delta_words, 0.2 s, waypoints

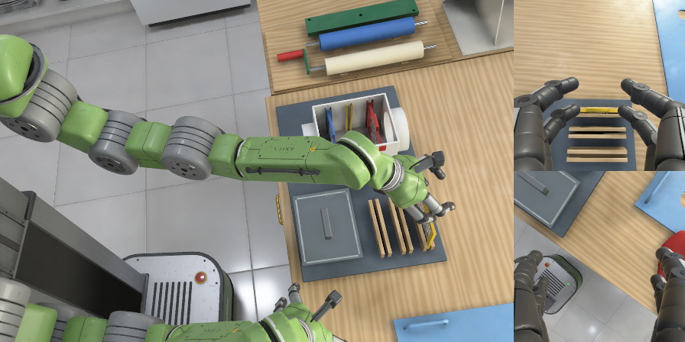R -33 906 158, 20 94 28, 68 7 -73, 126, tips 18 -74 147, 18 74 147, -18 74 147, -18 -74 147. L 206 896 395, 64 77 7, 10 0 -99, 48, tips 18 32 147, 18 -32 147, -18 -32 147, -18 32 147. Base. Camera 1064, -14 88 46, 99 16 0

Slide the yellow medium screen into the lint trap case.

R right 0 L down 2 close 1t500500500i500500500m500500500r500501500 B500500500
